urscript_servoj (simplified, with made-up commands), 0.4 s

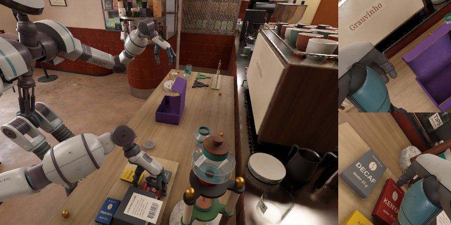R joints 59 51 -44 107 21 -84 41, 732 -379 31, -4 -34 -94, 99 -13 1, 73, tips 21 -6 153, 22 122 154, 9 54 93. L joints 57 48 -3 116 57 -96 10, 684 379 304, 9 0 -100, -96 27 -9, 68, tips 22 -14 153, 30 -102 154, 6 -102 155. Torso joints 482. Base. Camera 853 -775 693, -9 82 -57, 99 12 1
right: servoj([1.0253, 0.8969, -0.7680, 1.8645, 0.3708, -1.4624, 0.7081])
right: rq_move(98)
right: set_thumb([0.021, -0.006, 0.153])
right: set_index([0.022, 0.122, 0.154])
right: set_middle([0.009, 0.054, 0.093])
left: servoj([1.0031, 0.8342, -0.0490, 2.0228, 0.9886, -1.6693, 0.1688])
left: rq_move(109)
left: set_thumb([0.022, -0.014, 0.153])
left: set_index([0.030, -0.102, 0.154])
left: set_middle([0.006, -0.102, 0.155])
set_torso([0.482])
set_base([0.000, 0.000, 0.0000])

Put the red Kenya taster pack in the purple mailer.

right: rq_move(120)
right: set_thumb([0.021, 0.002, 0.153])
right: set_index([0.022, 0.114, 0.155])
left: rq_move(108)
left: set_middle([0.006, -0.102, 0.154])
set_base([0.000, 0.000, -0.0001])
